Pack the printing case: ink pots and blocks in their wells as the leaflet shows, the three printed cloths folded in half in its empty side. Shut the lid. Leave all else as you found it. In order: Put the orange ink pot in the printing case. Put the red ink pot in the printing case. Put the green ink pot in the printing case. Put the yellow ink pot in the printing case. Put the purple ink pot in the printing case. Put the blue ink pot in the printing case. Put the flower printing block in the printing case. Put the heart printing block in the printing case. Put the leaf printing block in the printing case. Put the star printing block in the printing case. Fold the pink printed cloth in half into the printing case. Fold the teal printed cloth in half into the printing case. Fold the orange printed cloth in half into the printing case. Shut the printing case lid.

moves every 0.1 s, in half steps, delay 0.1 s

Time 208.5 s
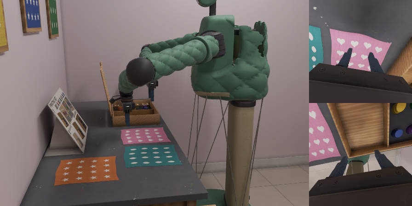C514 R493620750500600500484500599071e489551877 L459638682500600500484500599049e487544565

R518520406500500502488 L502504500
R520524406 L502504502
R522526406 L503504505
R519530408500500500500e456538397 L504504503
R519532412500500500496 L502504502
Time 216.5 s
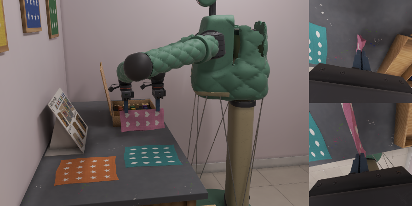C514 R503621693500600500484500599002e461570810 L457621686500600501485499599002e485539566

R501474504 L501474504
R501482504 L501480504
R502490502 L502488502
hold
hold
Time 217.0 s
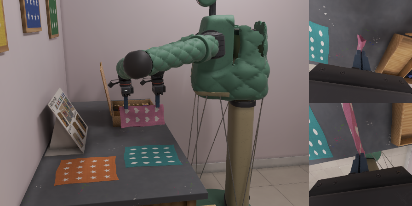C514 R502616693500600500484500599002e460567810 L457616686500600500485500599002e485537566

hold
L502498502
hold
hold
hold
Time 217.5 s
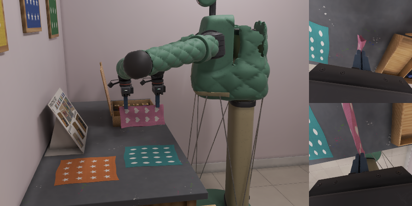C514 R502616693500600500484500599002e460567810 L457616686500600500485500599002e485537566

hold
hold
hold
hold
hold
R501494508e498490512 L501494508
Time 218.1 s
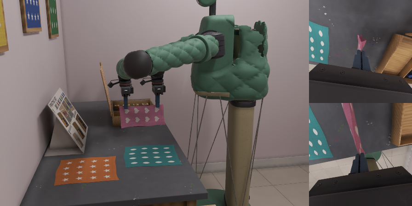C514 R503616693500600500484500599002e460567810 L457616686500600500485500599002e485537566

R498492514 L498492516
R495490521 L495488523498500500500
R494486529 L494486529
R491482537 L491484535e469494530
R488480541 L488482541e467492532
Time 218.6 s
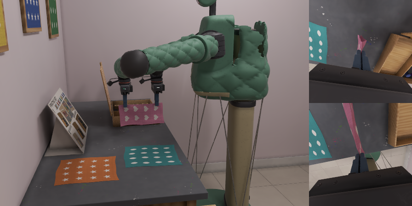C514 R501614698500600500484500599002e460564815 L456614690500600500484500599002e481536570

R488480543500500498500 L488480543
R488482543 L487480545
R490486543 L489484545
R489486545 L489486545
R491488547 L491488547
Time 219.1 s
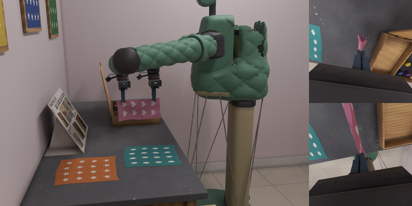C514 R497610709501600500484500599002e463560829 L452610702500600500484500599002e472535580

R491490547 L491490547
R493490548 L493492549
R495492548 L493494548e469502546
R495496548 L495496548e469498548
R493498548 L495496548
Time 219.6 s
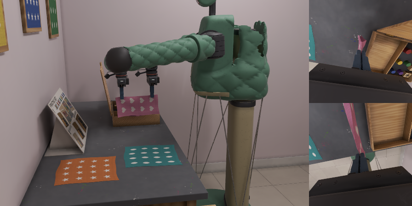C514 R494608722501600500484500599002e468557844 L449608715500600499484501599002e463535592

R495498548e530490559 L495496548
R495496548e532486561 L493496548
R495498548e534490561 L495498550
R495502546e534494557 L497500548
R496510540 L494510540
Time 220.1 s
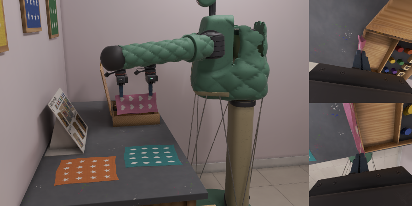C514 R492608735501600500484500599002e476554859 L447608728500600500485501599002e456534604

R497522532 L498524530
R500536516 L500536516
R501542504 L501540504
R502538498 L502538498
R503530496 L502530498
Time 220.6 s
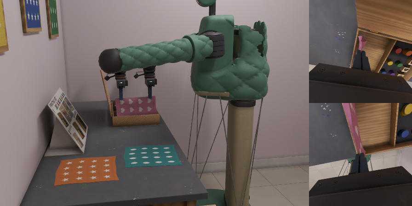C514 R491616742501600500484500599002e482558866 L446616735500600499484501599002e453539611

R502522498 L502522498
R504516501 L502514500
L502506500
hold
R500498498
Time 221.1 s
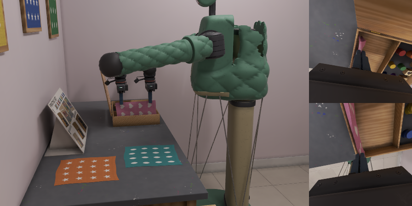C514 R491622742501600500484500599002e483561866 L446622735500600500485500599002e453543612

hold
hold
hold
L502498498
R502498498
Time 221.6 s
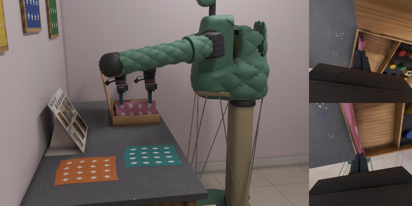C514 R491622742501600500484500599002e483562866 L446622735500600500484500599002e453543612

hold
hold
hold
hold
hold
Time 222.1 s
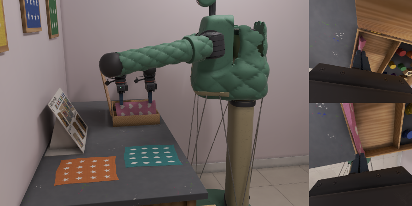C514 R491622742501600500484500599002e483562866 L446622734500600500484500599002e453543611

hold
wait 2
R502500502 L502500502500498500500
R501506508 L501506508
R500512514498500502500 L502510514
R499514518 L501514518
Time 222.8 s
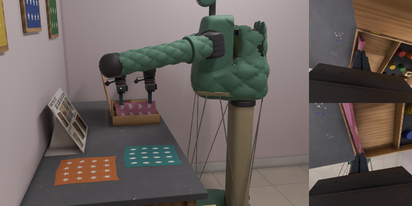C514 R491623743500600500484500599002e484562867 L445623736500600500484500599002e453543612

R501516522 L501516520
R499516520 L499514520
R499516520 L497514522
R499516520e517496521 L499514520
R499516520 L499516520
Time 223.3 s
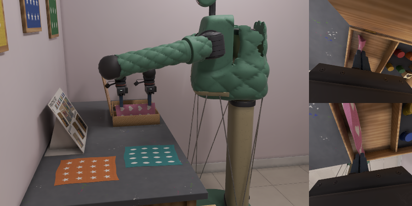C514 R490628749500600499484501599002e489563873 L445628742500600499484501599002e451547618

R499514518 L499516520
R499514518 L499514520
R499514520 L497512518
R499514520 L497514518
R499516518 L499514520
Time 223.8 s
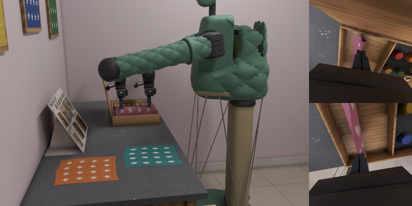C514 R489633755500600499484501599002e494563878 L444633747500600499484501599002e449550624

R497516518 L499514520
R497514518 L497516518
R499514518 L499516518
R499516518 L499516518
R499518518 L497516518
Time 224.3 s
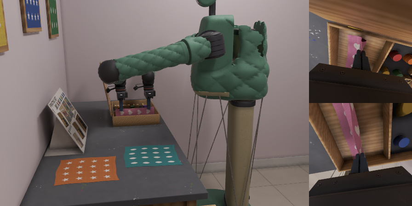C514 R488638760500600499484501599002e499564883 L443638753500600499484501599002e448553630

R499516518 L499514518
R497516518 L499514518
R497516518 L498516516
R500516516 L498518516
R500516516e511498508 L499518518
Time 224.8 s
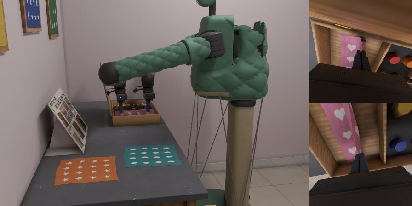C514 R487643766500600499484501599002e504565887 L442643758500600499484501599002e447557636

R500518516e511496510 L500516516
R500518516 L500516514
R500518514 L500518514
R498518512 L498518514
R498518512 L498516512
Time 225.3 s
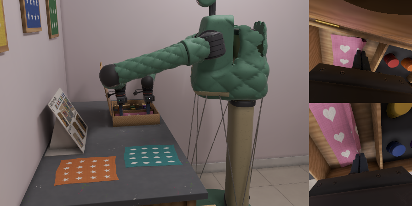C514 R487649770500600499484501599002e508565890 L441649763500600499484501599002e447560641

R501514510 L501514508
R501508506 L501510504
R502506502 L501506504
hold
hold
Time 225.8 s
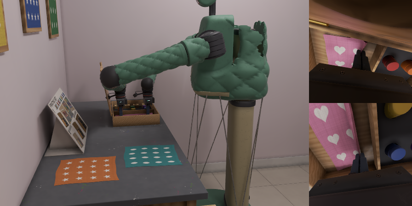C514 R486652773500600499484501599002e511566892 L441652766500600500484500599002e447563644

hold
R498500500500502500510 L500498498500500500510
R498498502 L500496500
R500498502502500500500 L502496500
R502494502502500500506 L502494502500502500512
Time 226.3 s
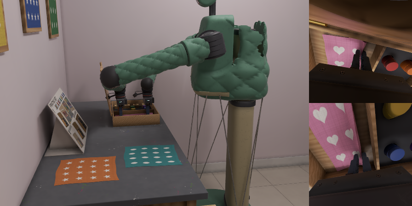C514 R486652773500600499485501599012e511566892 L441652766500600500484500599012e447563645

R502492502 L502492502
R500494502500500500506 L502492502502500500506
R500494502 L502494500
R500492502 L502492500
R502486500 L502486500
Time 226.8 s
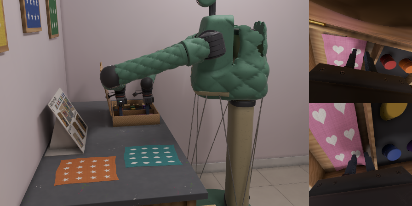C514 R486651774500600500485500599024e512565893 L441651767500600500484500599024e447562645

R502478498 L502478500
R504470499 L504470499
R504462499 L504460499
R504454499e493474503 L504452499
R504446499 L506444499
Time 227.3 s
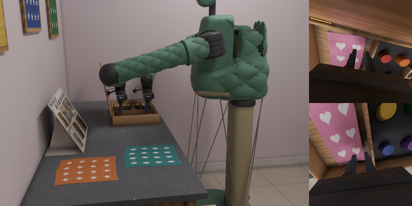C514 R486644775500600500485500599024e512562894 L441644767500600500484500599024e446559645

R504438499 L508438499
R504434499 L506436499
R507436497 L506436499
R505440497 L506440499e494466501
R504450499 L507450497e495474505
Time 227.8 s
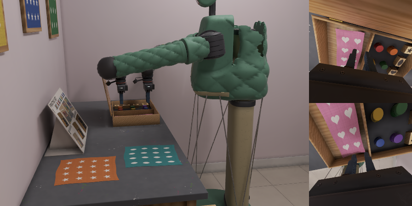C514 R487627775500600500485500599024e512554896 L442627768500600501484499599024e444551643

R504462499 L505460497
R502478498 L504478499
hold
hold
L500496498
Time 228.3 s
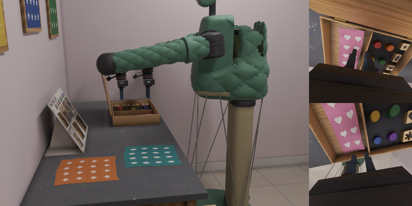C514 R487621775500600500485500599024e511550897 L443621768500600500484500599024e444546643

hold
hold
R503498496 L503498496
R503498494
hold
hold
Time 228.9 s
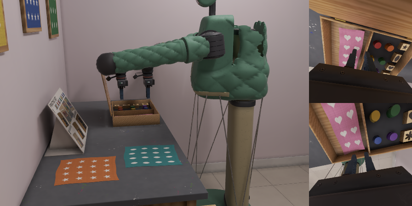C514 R487621775500600500485500599024e511550896 L443621767500600500484500599024e444546642

L502496498
hold
B499503500
B497512500
B495524500
B492536500
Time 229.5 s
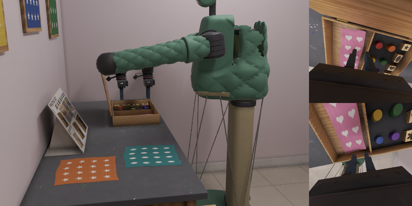C514 R488621772500600499485501599024e511551894 L443621765500600500484500599024e444546640

B490547500
B489554499
B487560500
R502498502 B486559501
B486559501
